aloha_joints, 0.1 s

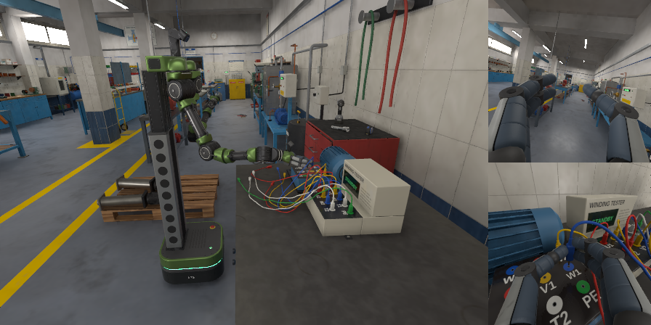R joints 34 21 80 66 -46 26, 728 -567 1078, 83 -54 -13, -53 -84 10, 5, tips 0 -11 145, 12 12 147, -12 12 147. L joints 70 -8 136 -141 18 -134, 206 690 1329, -18 89 42, 98 15 11, 40, tips 0 29 146, 12 -28 147, -12 -28 146. Torso joints 682. Base. Camera 336 -1722 1531, 5 94 -35, 100 -7 -3
[1.224, -0.143, 2.376, -2.456, 0.321, -2.346, 0.32, 0.000, 0.029, 0.146, 0.012, -0.028, 0.147, -0.012, -0.028, 0.146, 0.595, 0.359, 1.405, 1.144, -0.807, 0.447, 0.04, 0.000, -0.011, 0.145, 0.012, 0.012, 0.147, -0.012, 0.012, 0.147, 0.682, 0.000, 0.000, 0.000]

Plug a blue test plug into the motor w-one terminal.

[1.226, -0.144, 2.376, -2.453, 0.322, -2.348, 0.32, 0.000, 0.029, 0.145, 0.012, -0.028, 0.147, -0.012, -0.029, 0.146, 0.591, 0.406, 1.297, 1.176, -0.795, 0.359, 0.00, 0.000, 0.010, 0.134, 0.012, -0.005, 0.139, -0.012, -0.006, 0.139, 0.682, 0.000, 0.000, 0.000]
